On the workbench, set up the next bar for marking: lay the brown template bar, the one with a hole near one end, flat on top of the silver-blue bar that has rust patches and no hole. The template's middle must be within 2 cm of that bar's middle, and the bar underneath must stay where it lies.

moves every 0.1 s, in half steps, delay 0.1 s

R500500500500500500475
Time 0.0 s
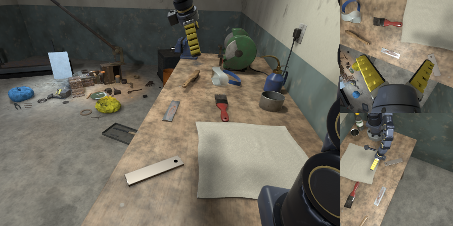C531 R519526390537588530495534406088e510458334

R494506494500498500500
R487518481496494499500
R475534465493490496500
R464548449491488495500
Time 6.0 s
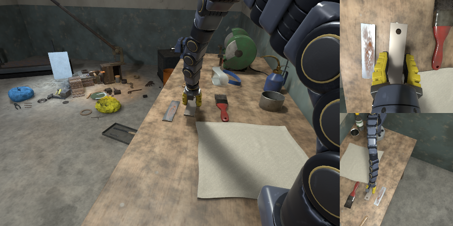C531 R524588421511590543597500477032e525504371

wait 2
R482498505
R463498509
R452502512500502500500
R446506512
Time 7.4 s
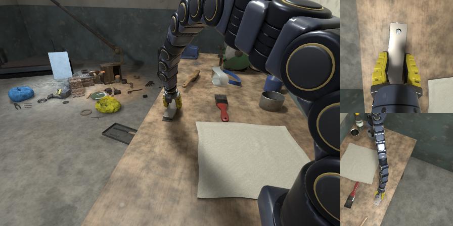C531 R505594426511590543597500476032e510515372

R500506500
hold
hold
hold
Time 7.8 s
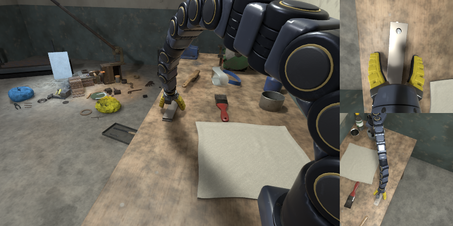C531 R505595426511590543597500476065e510516372

hold
R500488500500500500523
R501472498
R500450494
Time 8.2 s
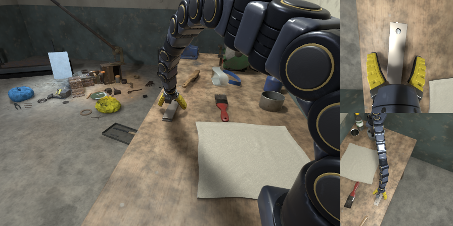C531 R505593426511590543597500476078e510515372

R497432491
R495422484
R493426475
R494440479
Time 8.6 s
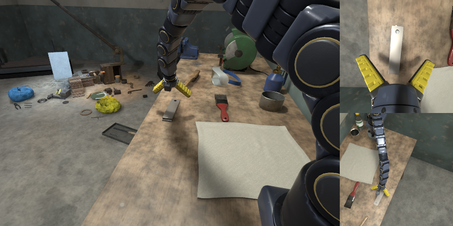C531 R504579423510590543597501476088e511503369

R497464484
R501484492
R501496496
hold
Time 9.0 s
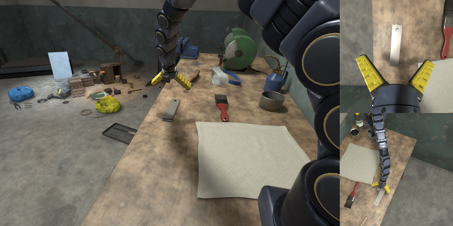C531 R503572420510590543597500476088e511494365

hold
hold
hold
hold
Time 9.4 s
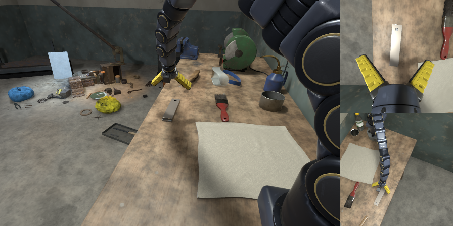C531 R503572420511590543597500476088e511494365

hold
hold
hold
hold
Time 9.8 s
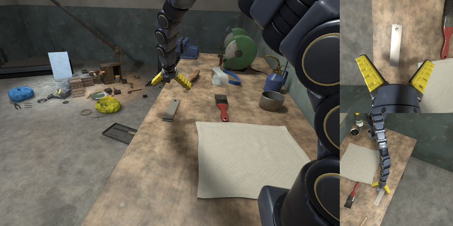C531 R503572420511590543597500476088e511494365

done
